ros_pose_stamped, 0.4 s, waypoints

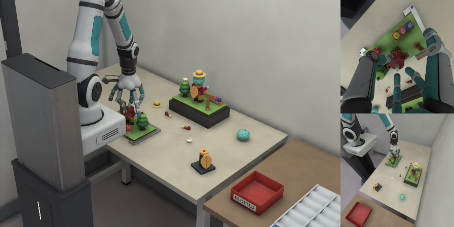R 417 148 113, 0 1 -100, 100 -4 0, 42, tips 0 -30 146, 90 -29 145, 17 23 147, -17 23 146, -93 -30 144. Base. Camera -848 -1222 1176, 64 57 -51, 67 -74 2
pose: {position: {x: 0.4174, y: 0.1477, z: 0.1125}, orientation: {x: -0.722, y: -0.692, z: -0.003, w: 0.001}}
gripper: {position: 0.0421}
thumb: {thumb_x: 0.0000, thumb_y: -0.0297, thumb_z: 0.1462}
index: {index_x: 0.0897, index_y: -0.0291, index_z: 0.1450}
middle: {middle_x: 0.0167, middle_y: 0.0230, middle_z: 0.1466}
ring: {ring_x: -0.0172, ring_y: 0.0232, ring_z: 0.1464}
little: {little_x: -0.0925, little_y: -0.0301, little_z: 0.1442}
base: {forward: 0.0000, left: 0.0000, turn_left: 0.000}

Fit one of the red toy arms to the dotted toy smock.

pose: {position: {x: 0.4472, y: 0.1092, z: 0.1664}, orientation: {x: -0.685, y: -0.728, z: -0.003, w: 0.000}}
gripper: {position: 0.0472}
thumb: {thumb_x: 0.0000, thumb_y: -0.0317, thumb_z: 0.1462}
index: {index_x: 0.1080, index_y: -0.0349, index_z: 0.1328}
middle: {middle_x: 0.0187, middle_y: 0.0250, middle_z: 0.1466}
ring: {ring_x: -0.0190, ring_y: 0.0255, ring_z: 0.1464}
little: {little_x: -0.1063, little_y: -0.0340, little_z: 0.1350}
base: {forward: -0.0001, left: 0.0000, turn_left: 0.000}
